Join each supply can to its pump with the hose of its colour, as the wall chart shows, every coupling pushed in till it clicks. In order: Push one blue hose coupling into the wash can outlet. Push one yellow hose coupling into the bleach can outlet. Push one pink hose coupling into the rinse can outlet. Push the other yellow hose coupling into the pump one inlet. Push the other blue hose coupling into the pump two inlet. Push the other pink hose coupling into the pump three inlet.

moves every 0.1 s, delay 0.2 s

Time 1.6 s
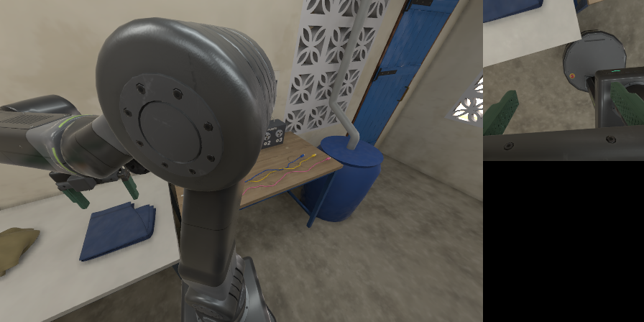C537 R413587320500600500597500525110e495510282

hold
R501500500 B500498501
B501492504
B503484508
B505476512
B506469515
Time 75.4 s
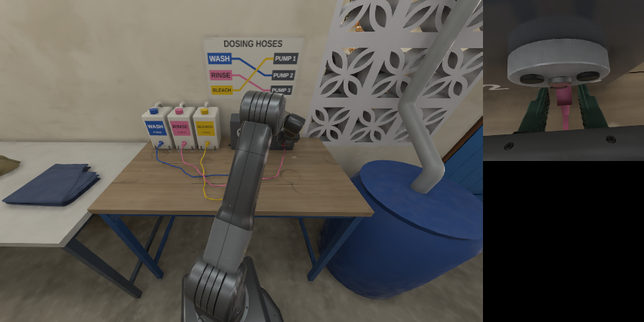C537 R563625454501583556600500499034e515537350

R499493495
R499487489500500500540
R499477479500500500540
R499469472500500500540
R499463466500500500540
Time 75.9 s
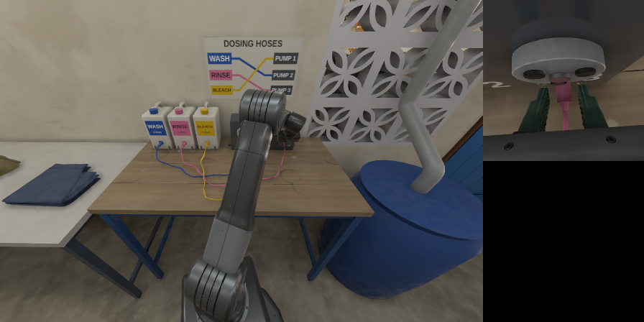C537 R563623451501583556600500499034e515535348

R499462462500500500540
R499463461500500500523
R499465463
R499470468
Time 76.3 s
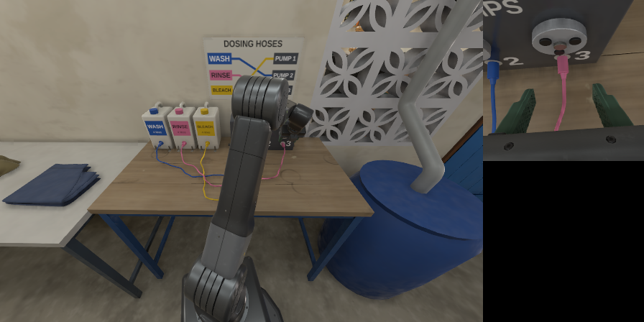C537 R563608438501582557600500499074e511525334

R499477474
R499485482
R499491490
R499495496
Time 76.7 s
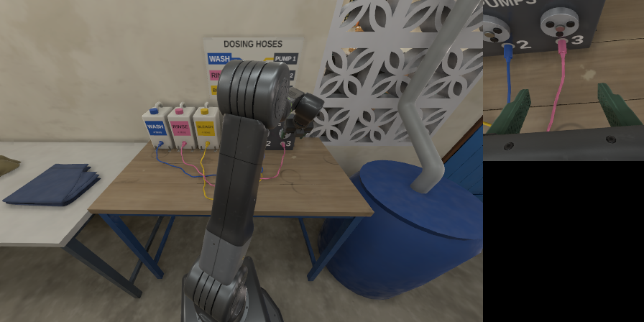C537 R563595424501582557600500499080e507518321

hold
hold
hold
R499499499
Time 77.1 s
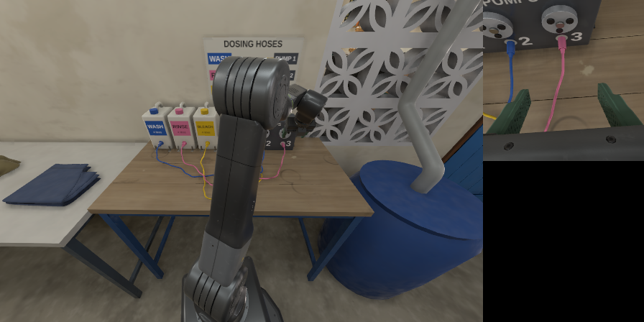C537 R563593421501583557600500499080e506517318

hold
hold
hold
hold
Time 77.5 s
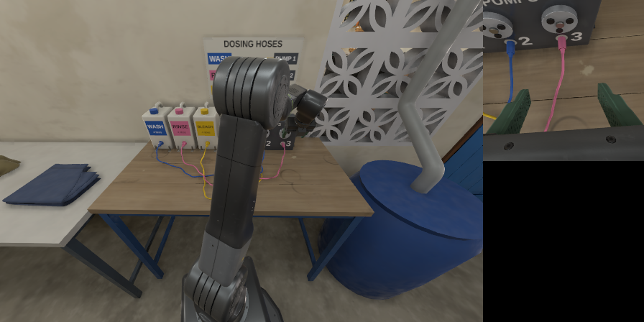C537 R563593421501583556600500499080e506517318

hold
hold
hold
hold
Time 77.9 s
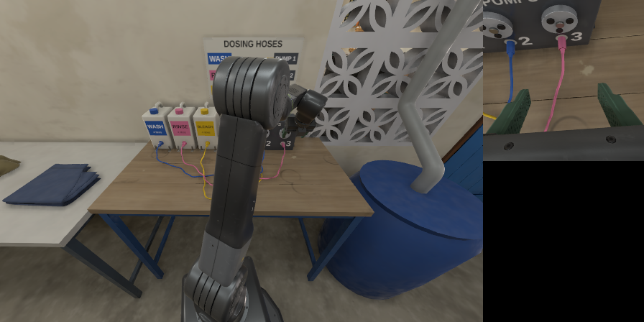C537 R563593421501583556600500499080e506517318

done
